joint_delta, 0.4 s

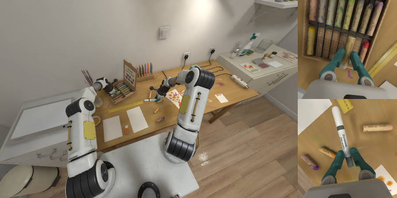R joints 43 45 29 104 0 37 -97, 469 -253 830, 9 33 -94, 96 -27 0, 14. L joints 5 71 25 50 -13 48 -62, 658 72 830, 22 -25 -94, -93 -35 -12, 13. Torso joints 620. Camera 14 -25 1513, 56 -20 -80, -33 -94 0

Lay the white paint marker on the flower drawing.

R500500500500500500500486 L500530496495498475492498
